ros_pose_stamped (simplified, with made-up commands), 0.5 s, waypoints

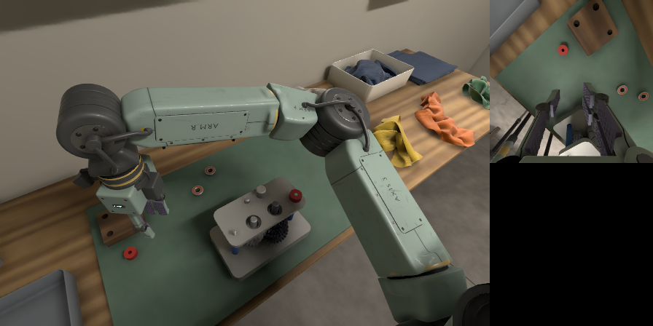R 659 251 990, 0 0 -100, 78 -62 0, 40. Base. Camera 369 227 1421, 54 -37 -75, -55 -83 1
pose: {position: {x: 0.6585, y: 0.2510, z: 0.9897}, orientation: {x: 0.900, y: 0.436, z: -0.002, w: 0.000}}
gripper: {position: 0.0399}
base: {forward: 0.0000, left: 0.0000, turn_left: 0.000}

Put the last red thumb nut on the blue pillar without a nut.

pose: {position: {x: 0.6903, y: 0.3297, z: 0.9308}, orientation: {x: 0.733, y: 0.680, z: -0.002, w: -0.002}}
base: {forward: -0.0002, left: -0.0002, turn_left: 0.000}
